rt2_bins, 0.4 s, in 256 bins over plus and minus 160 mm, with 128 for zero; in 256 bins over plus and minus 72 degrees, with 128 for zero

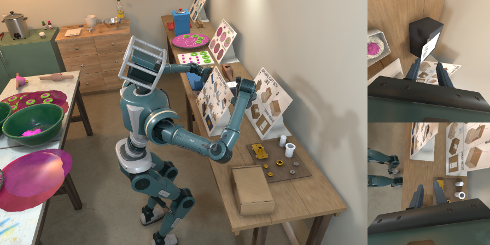R 431 -290 345, 22 46 -86, 97 -2 24, 26. L 683 368 115, 69 -62 -38, 40 -11 91, 40. Base. Camera -271 -1268 1156, 30 74 -60, 91 -41 -6

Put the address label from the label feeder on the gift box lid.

0 128 128 128 128 128 128 194 132 125 122 128 128 128 162 128 128 128
